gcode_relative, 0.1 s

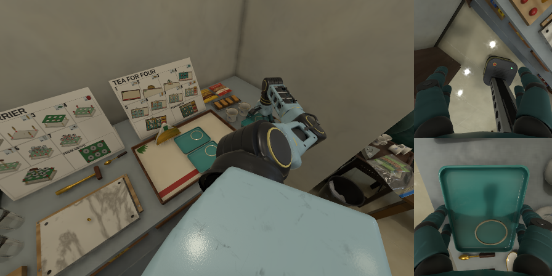R 65 -738 834, 0 0 -100, 84 -54 0, 112, tips 19 -63 130, 19 67 130, -19 67 130, -19 -63 131. L 346 329 1032, 0 0 -100, 22 -98 0, 112, tips 19 66 131, 19 -66 131, -19 -66 131, -19 66 131. Base. Head -67 49. Camera 82 -74 1399, 26 -60 -75, -92 -40 0

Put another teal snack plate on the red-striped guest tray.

T1 G91 G1 X9.9 Y16.5 Z3.7 A0.0 B0.0 C0.0 S99.2
